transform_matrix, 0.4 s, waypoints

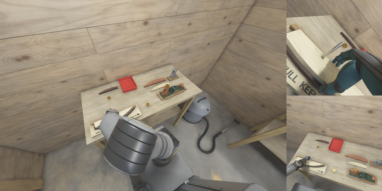R 382 184 928, 0 0 -100, 100 3 0, 62, tips 13 2 104, 18 76 105, 4 76 105. Base. Camera 8 126 1554, 57 -28 -77, -44 -90 0
matrix: -0.026 1.000 0.000 0.382 1.000 0.026 0.003 0.184 0.003 0.000 -1.000 0.928; gripper: 0.062; thumb: 0.013 0.002 0.104; index: 0.018 0.076 0.105; middle: 0.004 0.076 0.105
base: 0.000 0.000 0.000

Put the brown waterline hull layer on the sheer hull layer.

matrix: 0.021 0.991 0.131 0.458 0.983 -0.045 0.176 0.188 0.180 0.125 -0.976 1.036; thumb: 0.013 0.003 0.104; middle: 0.004 0.076 0.106
